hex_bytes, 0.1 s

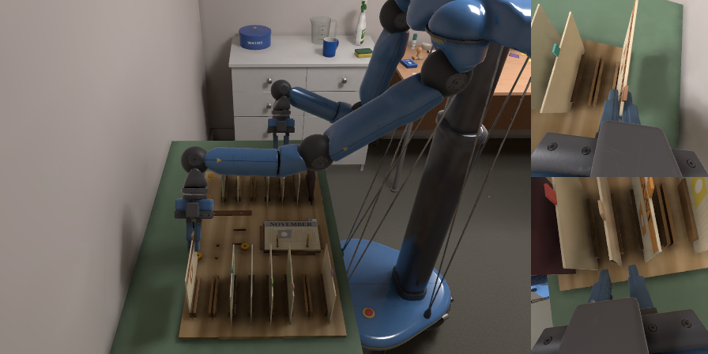R 56 873 1248, 0 85 -53, -100 -1 -1, 26. L -185 816 744, -1 76 -64, -100 -3 -2, 6. Base. Camera 973, 0 62 79, 100 0 0

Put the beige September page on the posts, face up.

800800800800800800B7E8027E37C27EB83383BFFF800800800
